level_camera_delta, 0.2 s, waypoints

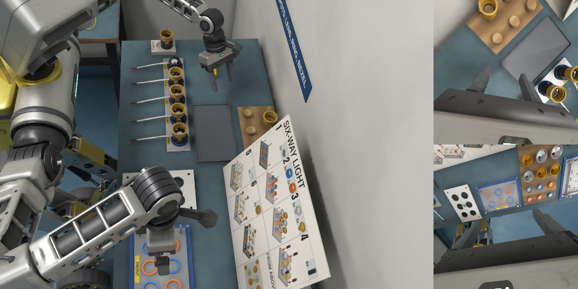R -50 770 287, 0 100 0, 11 0 -99, 110. L 92 978 902, 25 92 -31, -78 -1 -63, 60. Base. Camera 1081, 6 83 56, 100 -7 0

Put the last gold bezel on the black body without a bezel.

R500501500 L591512456500500499500 B499500500
